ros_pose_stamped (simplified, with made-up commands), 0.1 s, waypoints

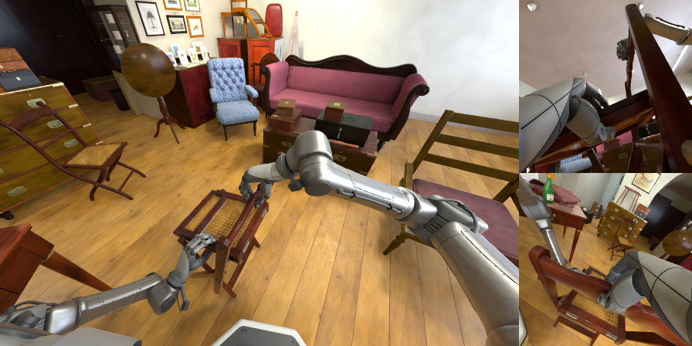R 465 85 746, -13 15 -98, 27 96 11, 10, tips 16 37 134, 20 63 135, 7 64 135, -11 64 131. L 439 251 483, 79 -58 -20, -29 -5 -96, 32, tips 15 -28 134, 25 -76 135, 6 -77 135, -11 -76 131. Base. Head 9 41. Camera 138 15 1152, 75 11 -66, 15 -99 0
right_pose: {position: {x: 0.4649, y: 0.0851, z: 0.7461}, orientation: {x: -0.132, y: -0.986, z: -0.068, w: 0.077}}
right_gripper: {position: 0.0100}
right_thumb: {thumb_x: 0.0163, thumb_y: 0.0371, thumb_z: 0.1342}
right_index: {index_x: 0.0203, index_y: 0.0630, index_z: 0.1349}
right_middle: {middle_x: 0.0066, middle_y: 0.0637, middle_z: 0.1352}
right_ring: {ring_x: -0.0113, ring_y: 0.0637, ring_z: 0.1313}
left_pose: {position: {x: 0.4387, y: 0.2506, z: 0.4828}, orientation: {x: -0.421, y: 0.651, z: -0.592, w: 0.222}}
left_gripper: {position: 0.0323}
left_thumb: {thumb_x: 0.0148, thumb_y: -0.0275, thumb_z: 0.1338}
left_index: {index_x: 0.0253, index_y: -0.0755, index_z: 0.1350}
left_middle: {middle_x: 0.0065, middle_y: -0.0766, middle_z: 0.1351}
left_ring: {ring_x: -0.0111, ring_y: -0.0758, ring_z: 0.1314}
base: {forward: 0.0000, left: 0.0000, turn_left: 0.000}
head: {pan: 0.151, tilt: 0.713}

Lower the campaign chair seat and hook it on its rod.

right_pose: {position: {x: 0.4661, y: 0.0815, z: 0.7399}, orientation: {x: -0.138, y: -0.986, z: -0.056, w: 0.079}}
right_gripper: {position: 0.0000}
right_thumb: {thumb_x: 0.0203, thumb_y: 0.0792, thumb_z: 0.1112}
right_index: {index_x: 0.0209, index_y: 0.0395, index_z: 0.1243}
right_middle: {middle_x: 0.0059, middle_y: 0.0515, middle_z: 0.1296}
right_ring: {ring_x: -0.0111, ring_y: 0.0574, ring_z: 0.1289}
left_pose: {position: {x: 0.4361, y: 0.2568, z: 0.4664}, orientation: {x: -0.407, y: 0.671, z: -0.569, w: 0.245}}
left_gripper: {position: 0.0186}
left_thumb: {thumb_x: 0.0199, thumb_y: -0.0696, thumb_z: 0.1154}
left_index: {index_x: 0.0228, index_y: -0.0530, index_z: 0.1274}
left_middle: {middle_x: 0.0064, middle_y: -0.0646, middle_z: 0.1302}
left_ring: {ring_x: -0.0113, ring_y: -0.0700, ring_z: 0.1295}
base: {forward: 0.0000, left: 0.0000, turn_left: 0.001}
